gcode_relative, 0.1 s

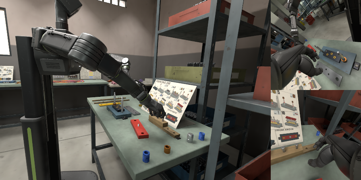R 603 -177 112, 19 41 -89, 91 -41 0, 39, tips 13 14 105, 20 65 105, 5 65 105, -8 34 55, -18 32 50. L 423 262 231, 2 0 -100, 8 100 0, 28, tips 13 -19 104, 21 -59 106, 5 -60 106, -8 -34 56, -18 -33 50. Base. Camera 416 -845 372, 9 98 -18, 100 -9 4

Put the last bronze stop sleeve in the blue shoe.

T1 G91 G1 X1.5 Y-17.0 Z-3.6 A0.4 B-0.2 C0.5 S38.4
T2 G91 G1 X0.0 Y0.0 Z0.0 A0.0 B0.0 C0.0 S28.5
